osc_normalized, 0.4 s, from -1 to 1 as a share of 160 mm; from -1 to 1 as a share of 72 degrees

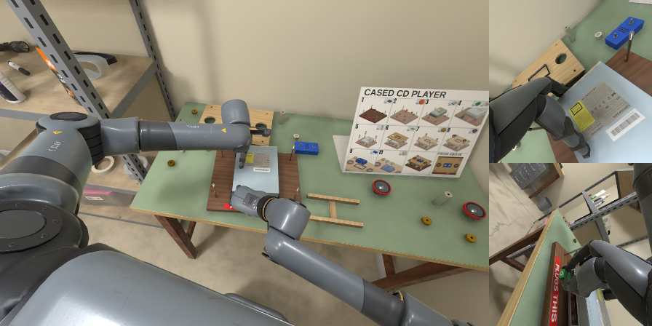R 404 133 881, 42 18 -89, 4 98 22, 4, tips 17 32 124, 25 61 126, 6 44 66, -13 42 58. L 581 191 889, -28 -5 -96, -94 -18 29, 96, tips 17 14 121, 29 -105 124, 6 -107 125, -13 -40 67. Base. Camera 120 25 1494, 57 20 -80, 34 -94 0

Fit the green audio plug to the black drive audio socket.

[0.020, 0.012, 0.001, -0.028, -0.003, 0.042, 1.00, -0.008, 0.004, -0.002, 0.000, 0.000, 0.000, 0.000, 0.000, 0.000, 0.000, 0.000, 0.000, 0.000, 0.000, 0.000, 0.000, 0.000, 0.000, -1.00, 0.002, -0.007, 0.001, 0.000, 0.000, 0.000, 0.000, 0.000, 0.000, 0.000, 0.000, 0.000, 0.000, 0.000, 0.000]
